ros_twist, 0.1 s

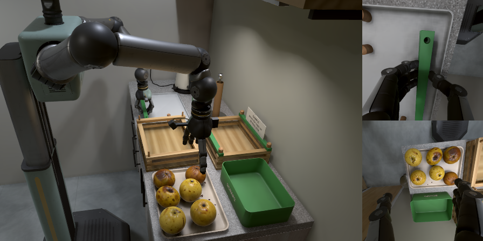R 505 -453 302, 0 0 -100, 0 100 0, 126, tips 0 -75 145, 23 74 147, 0 74 147, -23 74 147. L 410 304 39, 7 0 -100, -100 -2 -7, 16, tips 0 19 144, 23 -15 146, 0 -15 146, -23 -15 146. Base. Camera 278 -1125 863, 21 83 -53, 98 -21 5

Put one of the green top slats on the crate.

right_twist: {linear: {x: 0.000, y: 0.000, z: 0.000}, angular: {x: 0.00, y: 0.00, z: 0.00}}
right_gripper: {position: 0.126}
right_thumb: {thumb_x: 0.000, thumb_y: 0.000, thumb_z: 0.000}
right_index: {index_x: 0.000, index_y: 0.000, index_z: 0.000}
right_middle: {middle_x: 0.000, middle_y: 0.000, middle_z: 0.000}
right_ring: {ring_x: 0.000, ring_y: 0.000, ring_z: 0.000}
left_twist: {linear: {x: 0.003, y: -0.013, z: 0.087}, angular: {x: 0.00, y: 0.00, z: 0.00}}
left_gripper: {position: 0.001}
left_thumb: {thumb_x: 0.000, thumb_y: 0.000, thumb_z: 0.000}
left_index: {index_x: 0.000, index_y: 0.000, index_z: 0.000}
left_middle: {middle_x: 0.000, middle_y: 0.000, middle_z: 0.000}
left_ring: {ring_x: 0.000, ring_y: 0.000, ring_z: 0.000}
cmd_vel: {linear: {x: 0.000, y: 0.000}, angular: {z: 0.00}}
